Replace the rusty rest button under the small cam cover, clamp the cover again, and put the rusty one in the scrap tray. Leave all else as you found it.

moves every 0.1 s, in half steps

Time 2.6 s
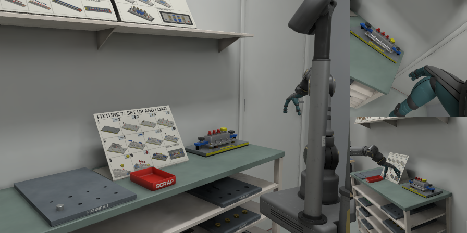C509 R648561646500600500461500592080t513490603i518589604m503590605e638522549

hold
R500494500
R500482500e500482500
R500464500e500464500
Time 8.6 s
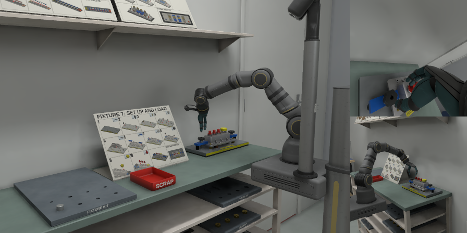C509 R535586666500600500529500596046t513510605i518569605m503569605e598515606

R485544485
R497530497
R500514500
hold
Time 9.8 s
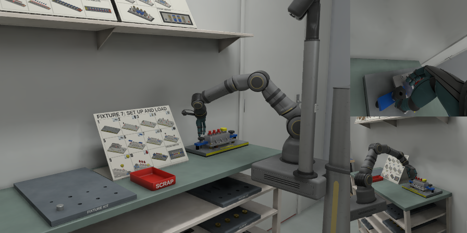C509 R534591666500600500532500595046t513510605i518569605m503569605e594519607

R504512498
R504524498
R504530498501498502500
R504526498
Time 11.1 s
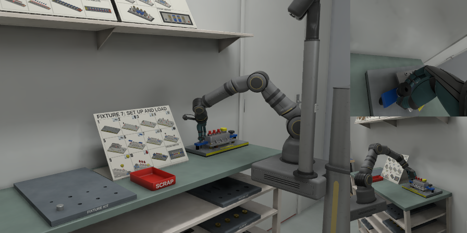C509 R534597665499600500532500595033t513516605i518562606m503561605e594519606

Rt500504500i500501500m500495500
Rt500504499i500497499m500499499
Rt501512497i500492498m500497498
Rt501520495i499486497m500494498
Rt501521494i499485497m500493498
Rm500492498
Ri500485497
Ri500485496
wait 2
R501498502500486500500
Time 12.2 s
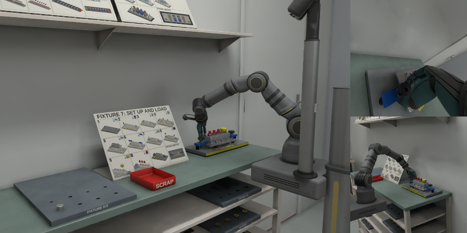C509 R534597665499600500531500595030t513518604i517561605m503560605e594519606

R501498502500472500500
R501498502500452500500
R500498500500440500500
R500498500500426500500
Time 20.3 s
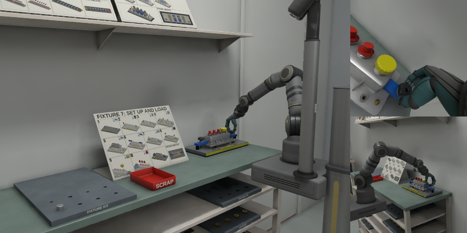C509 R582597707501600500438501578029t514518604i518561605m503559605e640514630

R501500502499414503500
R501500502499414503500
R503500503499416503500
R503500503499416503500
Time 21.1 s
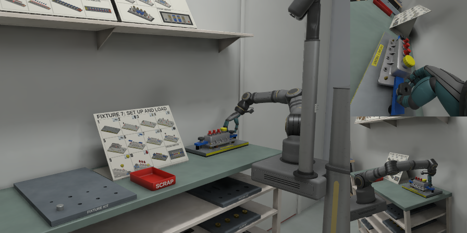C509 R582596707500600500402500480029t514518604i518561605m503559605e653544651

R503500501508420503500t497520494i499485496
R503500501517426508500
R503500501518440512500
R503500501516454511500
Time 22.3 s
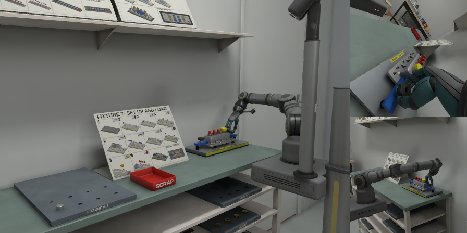C509 R583596707490599511425500434033t514516604i518563606m503561606e645551655

R497500512494526496500t500498500i500501499m500502499e502504504
R490502522490548491500t500498500i500502500m500503500
R484504527488556492500t499492500i500508499m500509499
R477504528491550495500t499488500i499515499m500514499
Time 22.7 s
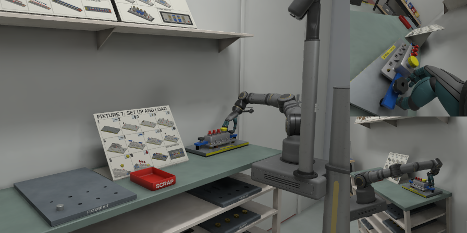C509 R581597711497600506410500457042t513512604i518568605m503567606e644551655

R474506525497538499500t499483500i499518499m501517499
R474506520500530500500t500482500i500517500m501518500
R474510516503522501500t500484499i500511500m501515500
R477512512503516501500i500506499
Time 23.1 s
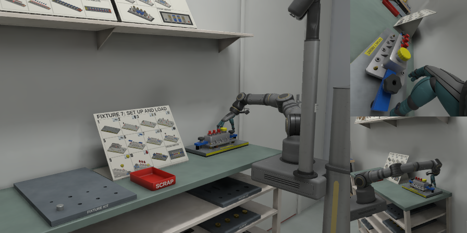C509 R576598715498600506403500475080t513492604i518589604m504587605e643550655

R480516509500512500500
R485518507498510501500
R488516503498508501500
R492512501498506501500
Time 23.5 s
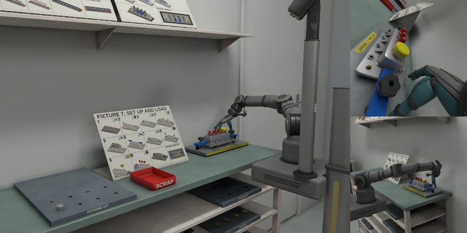C509 R573601716498600505402500481080t513490603i517586605m504589605e641551655

R493506499497506499500
R497504497497506499500
R508500494495512498500
R520500491491516500500
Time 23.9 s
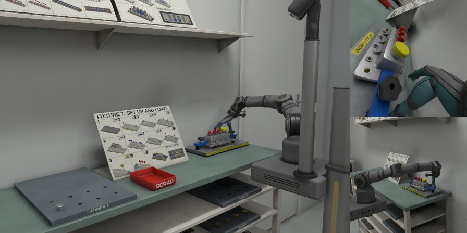C509 R573602715500600503401500487080t513490603i517586605m504589605e642551655

R525498491493520499500
R524498489496520500500
R521498488498518501500
R517500488500514500500
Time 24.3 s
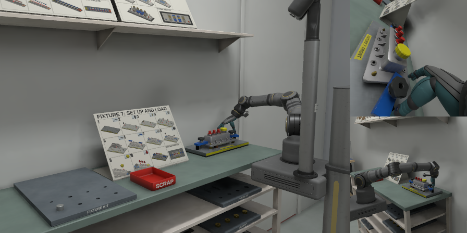C509 R578602713500600500400500499080t513490603i517586605m504589605e648547653

R509500491500510500500
R505498496500506500500
R504492498
R505486502
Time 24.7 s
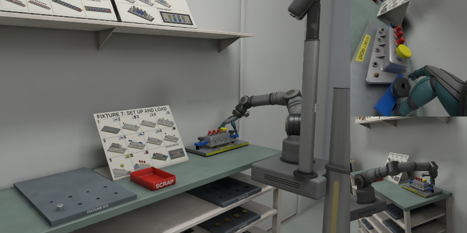C509 R579601712500600500400500503080t513490603i517586605m504589605e651545652

R512484497
R517484490e520492491
R520490480500502500500e529488487
R515496476500504500500e528486485
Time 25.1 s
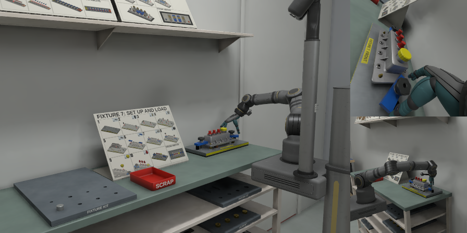C509 R582599710500600500400500503080t513490603i517586605m504589605e654543650

R507506477e521488488
R503512483e513496494
R501516493e506502499
R499516498e501506502
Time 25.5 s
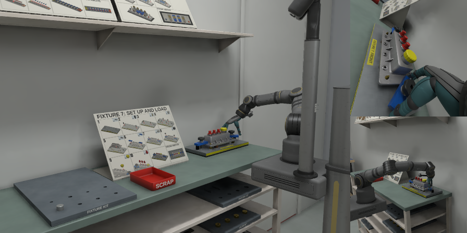C509 R583601707500600500400500504080t513490603i517586605m504589605e657542649

Re499506503
R500504500
Ri500504499
Ri501505498
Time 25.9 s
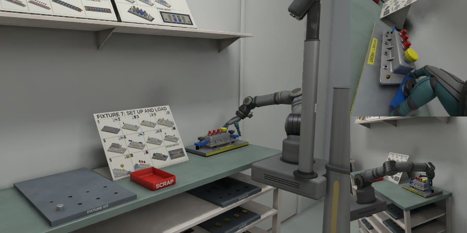C509 R583602707500600500400500504080t513490603i517588605m504589605e658543649

hold
Ri500501500
hold
R497500499
hold
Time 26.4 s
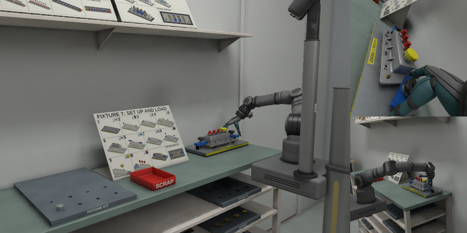C509 R583602707500600500400500504080t513489603i518590604m504589605e658543649

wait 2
Rt500503501i500494501m500497500
Rt500505501i500492501m500495500
Ri500492501m500495500
Rt500505500i500494500m500495500
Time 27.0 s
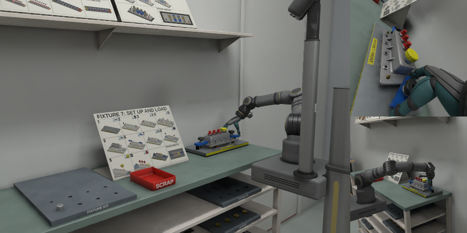C509 R582602707500600500400500504079t513493604i518583605m504585605e657543649

Rt500501500i500500501m500495500
Rm500495500
Rt500509502i500494501m500498500
Rt500519503i500486501m500496501
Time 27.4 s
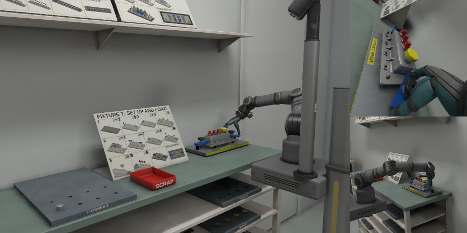C509 R582602707500600500400499504077t513493604i518582606m504583605e657543649

Rt501528502i500481501m500493501
Rt501529501m500491500
Rt501528501i499482501
Rt501527501
Ri499481501
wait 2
R500500500500510500500
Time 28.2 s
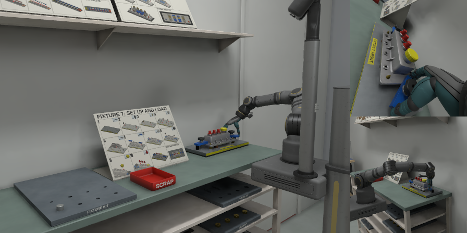C509 R582602707500600500400500505075t513495604i518582605m504583605e657543649

R500498500500522500500
R500498500500540500500
R500498500500554500500
R500498500500568500500
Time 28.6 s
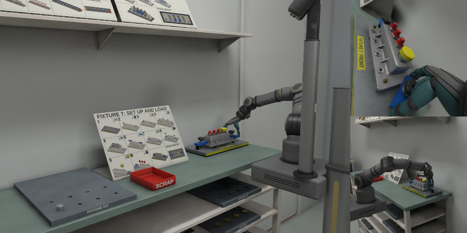C509 R582602707500600500405500532075t513495604i518582605m504583605e658536645

R499498498500574500500
R497500499500572500500
R498498501500566500500
R500498500500552500500
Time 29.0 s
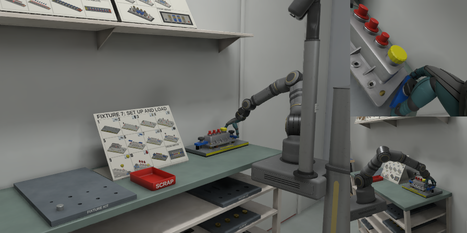C509 R582603707500600500429500570075t512495604i517582605m503583605e648522637

R500498500500536500500
R500498500500520500500
R500502500
R500508500
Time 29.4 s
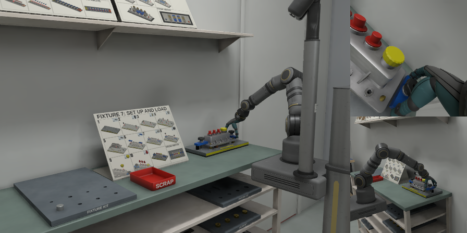C509 R582603707499600500438500579075t513495604i518582605m504583605e642517634

R500516500
R500518500
R500520500
R500516500
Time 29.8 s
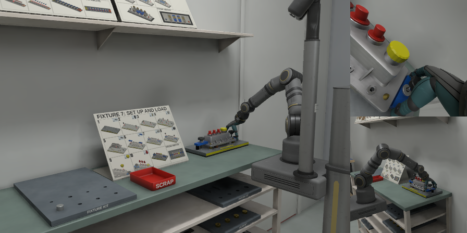C509 R582607707499600500438500578075t513495604i518582605m503583605e641518635

R500512500
R500506500
R500504500
hold
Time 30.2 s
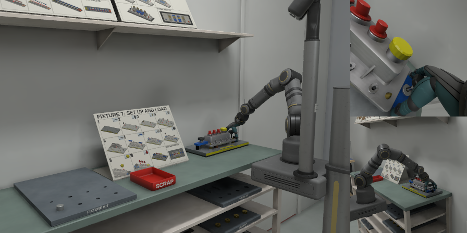C509 R582608707500600500438500578075t513495604i518582605m503583605e640518636

hold
R500498500t501520501i500486501m500493500
Rt500507501i500495501m500498500
Rt500499500i500501500m500501500
Rt500499500i500501500m500501500
Rt500499500i500502500m500502500
R500492500t500499500i500502500m500502500
R500470500t500496499i500505499m500505500
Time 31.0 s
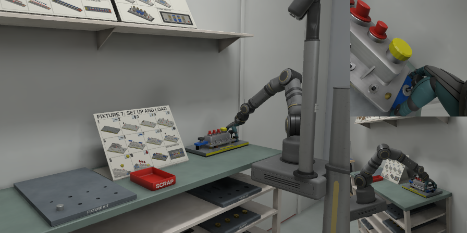C509 R582607707500600500438500578080t512492604i518586605m503586605e640518635

R500440500
R498410501t500498499
R491396495500502500500m500501500
R462414480499518498500e472466456
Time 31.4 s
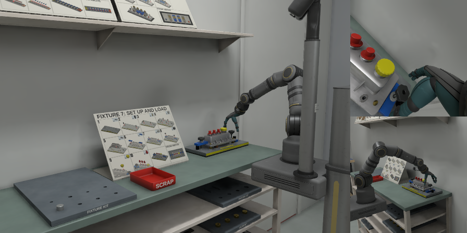C509 R581591706499600500439500579080t512490603i518589604m503590605e642514630

R430444461499534498500
R403474449499546498500
R394488444500552500500
R392494443501554502500
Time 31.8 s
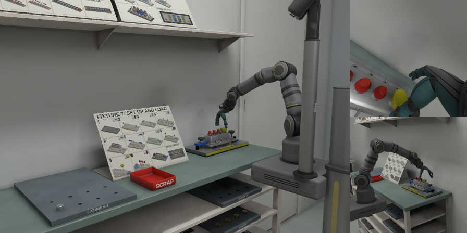C509 R564586697500600499465501594080t512489603i518589604m503590605e628509622

R392496443503554501500
R391498441502554499500
R391500441500554500500e418538512
R391500441500554500500e412550515
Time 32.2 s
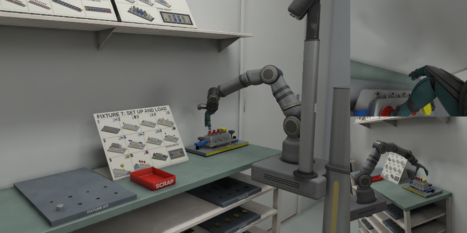C509 R543586686500600499499501600080t512489603i518589604m503590605e613513622

R396504443501552502500e406562511
R413518451500544500500e411564507
R435536463500534500500e426562502
R464554479500520500500e451546504
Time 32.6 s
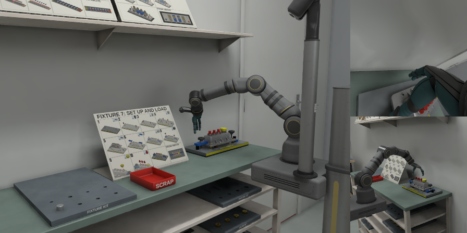C509 R528590677500600499526501597080t512489603i518589604m503590605e597525623

R484564489
R497564497
R500556500
R505536498500498500500
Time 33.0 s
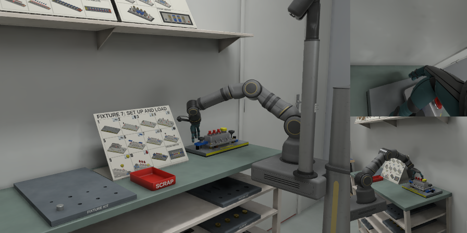C509 R527601676500600500527500596080t512489603i518589604m503590605e592530624

R508514494500496500500
R510502487500492500500
R509498481500490500500
R509498476500486500500
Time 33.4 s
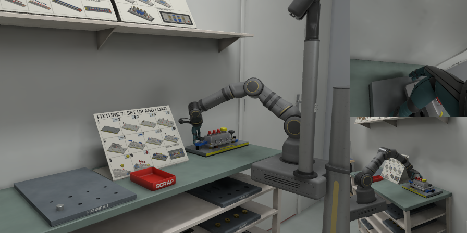C509 R528602674500600500522500597080t513490603i518589604m503590605e594528623

R509498476500482500500
R511498480500482500500
R511500484500486500500
R509500490500490500500
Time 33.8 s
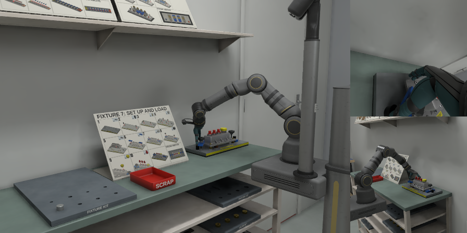C509 R530602670500600500512500599080t513490603i518589604m503590605e597523621

R504498494
R501492497
R498486496498498501500
R502482490
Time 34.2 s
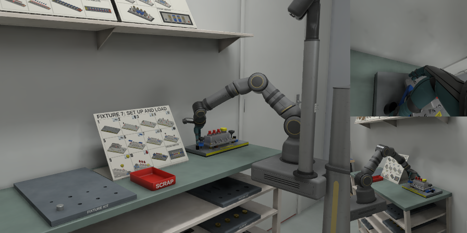C509 R530601669500600500510500599080t513490603i518589604m503590605e598522621

R510482483
R520490480500498500500
R523496483
R519506489500498500500
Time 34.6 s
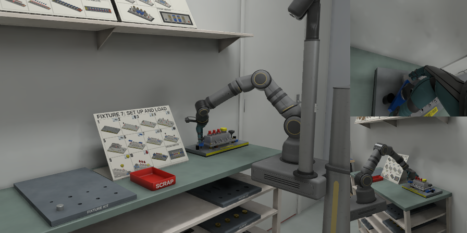C509 R533599665500600500509500600080t513490603i518589604m503590605e601518619

R514512496
R506516499
R503516501
hold
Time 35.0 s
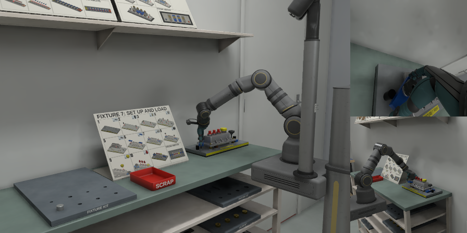C509 R534602665500600500508500600080t513490603i518589604m504590605e601518618

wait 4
R503500501
R503500503m499499500
hold
hold
hold
R503500501
hold
Rm498501500
Rt500511501i500492501m499495500
hold
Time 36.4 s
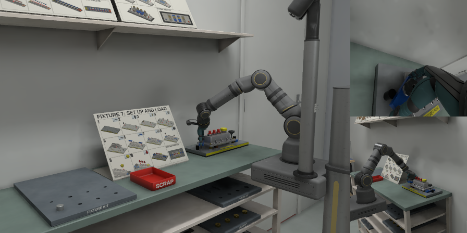C509 R534603665500600500508500600080t513494603i518585605m504588605e601518619

Rt500510501i500492501m500494500
Rt500502501i500499501m500494501
Rt500505501i500495501m499498500
Rt500515502i500489502m499496501
Rt501526501i499483502m499494501
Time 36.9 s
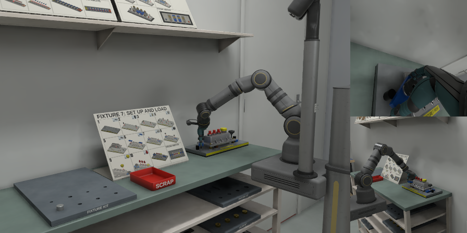C509 R534603665500600500508500600076t513496604i518584605m504585605e601518619

Rt501531499i499481501m499492500
Rt501530499m499491500
Rt501529499
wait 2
R503498501500490500500
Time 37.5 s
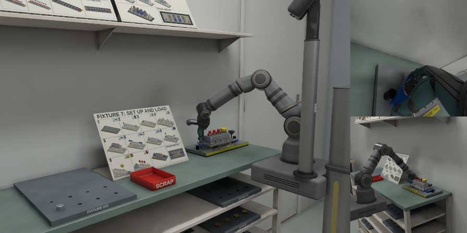C509 R534603665500600500508500600074t513497604i518584605m504584605e601518619

R503498501500480500500
R503498501500462500500
R501498502500446500500
R501498502500432500500
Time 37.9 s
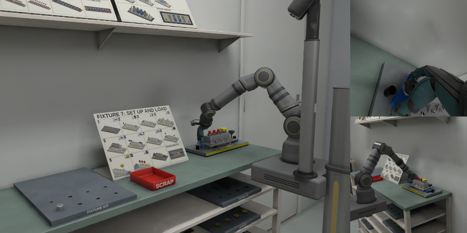C509 R534603665500600500482500598074t513497604i518584604m503584605e605516618

R501498502500426500500e545480508
R503498501500428500500
R503498501499434503500
R501498502499448503500
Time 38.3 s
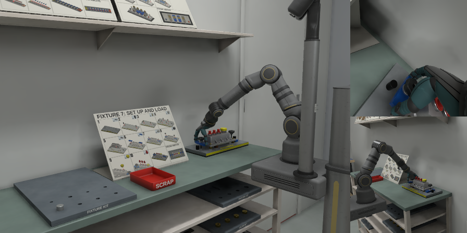C509 R534603665500600500441500581074t514497604i518584604m503584605e612513620

R501498502498462501500
R501498502500478500500
R501502502t499528499i500480502
R500508500
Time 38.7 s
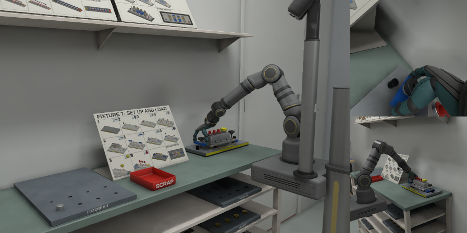C509 R534603665500600500431500573074t513497604i518584604m504584605e615513622

R500514500
R501518502
R501518502
R501516502
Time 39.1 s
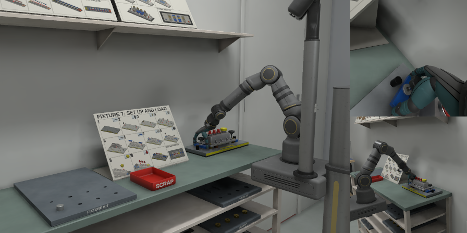C509 R534607665500600500431500573074t512497604i518584605m504585605e613514622

R501512502
R501508502
hold
hold
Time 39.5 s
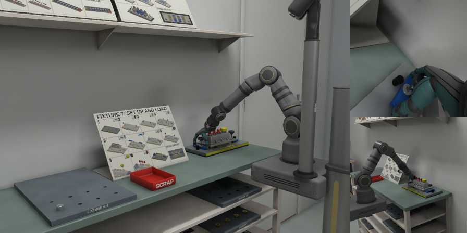C509 R534608665500600500431500573074t512497604i518584605m504585605e612514623

R501500502
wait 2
R501498502t500514501i500490502m500496501
Rt501500500i500499500m500499500
R501496502t500499500i500501500m500501500
Rt500498500i500501500m500501500
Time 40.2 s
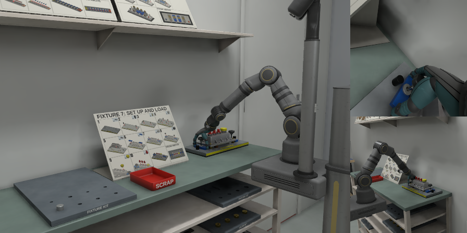C509 R534608665500600500431500573077t513495604i518586604m504585605e612514623

Rt500499500i500502500m500502500
R500494500t500498500i500502500m500503500
R500470500500504500500t500494499i500504499m500504500
R506444504500506500500t500495499i500502500
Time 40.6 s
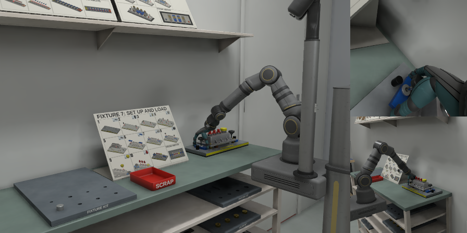C509 R534606665500600500432500573080t513492604i518589604m504588605e613514622

R528432523500506500500m500501500
R553442544
R576466567
R587486577t500506501i499497501m500497500
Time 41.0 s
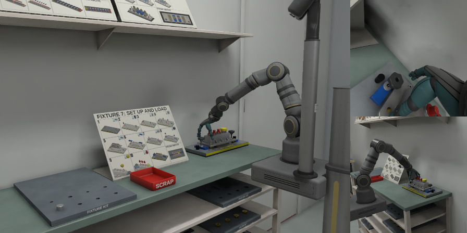C509 R542596672500600500434500575080t513489603i518590604m504590605e621510620

R590498578i499495501m500495500e554502522
R582504571t500505501m500495500e549506526
R558514551t500503501i500498501m500499500e532508523
R534522531t500501500i500499500m500498500e512508517
